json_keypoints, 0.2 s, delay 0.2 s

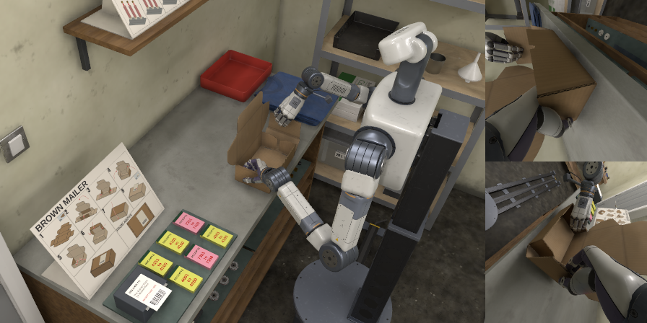R 467 -172 119, 37 -11 -92, 2 99 -11, 0, tips 15 40 125, 20 52 125, 4 53 125, -12 52 122, -28 50 109. L 485 110 32, 76 15 -63, -13 99 8, 6, tips 13 -37 123, 21 -58 124, 4 -59 124, -12 -59 121, -27 -58 109. Base. Camera -47 1266 1346, 31 -65 -69, -88 -48 5
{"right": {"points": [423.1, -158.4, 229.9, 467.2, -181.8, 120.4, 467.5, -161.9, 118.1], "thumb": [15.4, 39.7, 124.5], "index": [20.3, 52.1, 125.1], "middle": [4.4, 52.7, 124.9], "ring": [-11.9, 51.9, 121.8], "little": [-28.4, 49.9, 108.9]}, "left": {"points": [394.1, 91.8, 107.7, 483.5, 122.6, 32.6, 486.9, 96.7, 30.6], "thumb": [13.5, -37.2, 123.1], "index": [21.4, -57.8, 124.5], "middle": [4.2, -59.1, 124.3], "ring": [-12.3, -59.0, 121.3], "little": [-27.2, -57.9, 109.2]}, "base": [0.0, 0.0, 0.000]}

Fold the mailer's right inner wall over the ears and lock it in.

{"right": {"points": [424.0, -161.1, 229.9, 468.6, -184.7, 120.4, 469.0, -162.1, 118.1], "thumb": [15.3, 36.0, 124.8], "index": [20.8, 55.3, 125.5], "middle": [4.3, 55.9, 125.2], "ring": [-12.3, 56.1, 121.7], "little": [-28.5, 51.9, 108.9]}, "left": {"points": [393.0, 90.9, 95.5, 484.9, 120.2, 23.4, 487.7, 100.5, 21.7], "thumb": [16.4, -46.8, 119.8], "index": [20.8, -53.4, 122.7], "middle": [4.3, -57.8, 123.5], "ring": [-12.1, -57.5, 120.5], "little": [-27.3, -57.8, 109.2]}}
